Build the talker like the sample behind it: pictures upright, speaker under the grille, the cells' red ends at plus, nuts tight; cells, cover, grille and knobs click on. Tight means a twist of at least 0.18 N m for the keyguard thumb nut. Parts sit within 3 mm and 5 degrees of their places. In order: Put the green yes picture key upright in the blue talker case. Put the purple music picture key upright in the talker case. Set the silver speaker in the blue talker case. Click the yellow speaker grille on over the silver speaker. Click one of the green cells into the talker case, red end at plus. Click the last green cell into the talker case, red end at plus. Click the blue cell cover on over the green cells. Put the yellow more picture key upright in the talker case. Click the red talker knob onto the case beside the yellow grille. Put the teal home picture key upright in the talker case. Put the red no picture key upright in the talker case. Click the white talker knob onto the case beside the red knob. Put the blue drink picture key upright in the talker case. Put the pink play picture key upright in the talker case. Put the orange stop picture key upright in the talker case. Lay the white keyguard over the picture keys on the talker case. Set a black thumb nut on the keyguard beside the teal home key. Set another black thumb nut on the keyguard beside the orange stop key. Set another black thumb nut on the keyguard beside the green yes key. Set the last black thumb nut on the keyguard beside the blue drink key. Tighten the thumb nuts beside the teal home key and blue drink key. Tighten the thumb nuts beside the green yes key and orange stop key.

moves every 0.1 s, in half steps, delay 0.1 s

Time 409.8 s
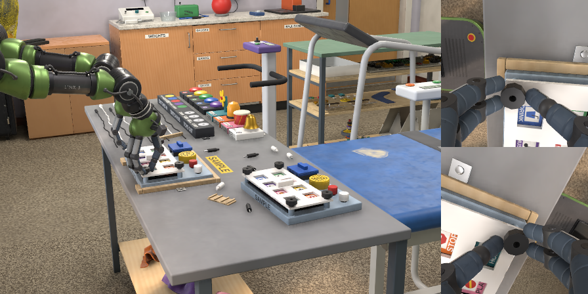C518 R448632618494600494432491427020t500480646i512518647m488519647e369550566 L429632674492600499596508528021t500520646i512482647m488482647e334550669

R497496500500384500500t500497500m500503500 L499496502500384500500t500504500m500496500
R496498502500372500500i500503500 L499496502501372498500
R496498502503368500500 L499496502501368498500
R496500499502366501500 L496498502501366498500
R496498499502366501500 L496498502500366500500
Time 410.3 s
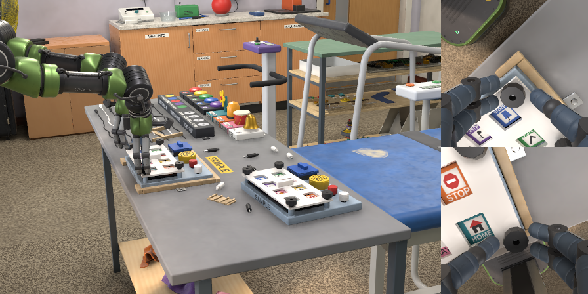C518 R447631619502600490513490401030t500476646i512523647m488523647e375550568 L429631674497600492539509592031t500525646i512477647m488477647e341550668

R496496499500364500500 L494498500500364500500
R497498497500366500500 L494498498500364500500
R495498496499366502500 L494498498500366500500
R495498496499366502500 L494498498499366502500
R495498496499366502500 L497498497499366502500
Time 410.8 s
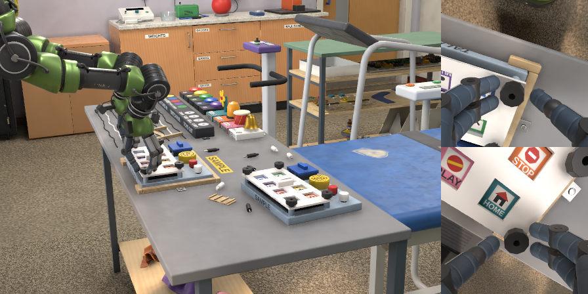C518 R447631618509600497591490461030t500476646i512523647m488523647e385548574 L428631674506600493441509580031t500525646i512477647m488477647e353548668

R497498497500366500500 L497498497499366502500
R498498496499366502500 L497498497500366500500
R500498497500366500500 L497498497500366500500
R500498497499366502500 L498498496500366500500
R500498497498366499500 L498498496499366502500
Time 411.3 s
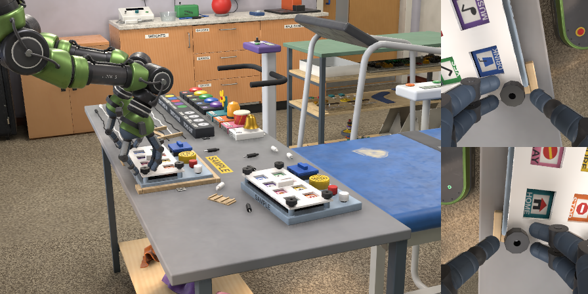C518 R447631617508600505586491550030t500476646i512523647m488523647e389546579 L428631674510600500400510502031t500525646i512477647m488477647e358547670

R501498498498366499500 L498498496497366500500
R501498498498366499500 L500498497498366499500
R501498498498366499500 L500500497498366499500
R501498498498366499500 L501500498498366499500
R501500498500364500500 L500500497498366499500
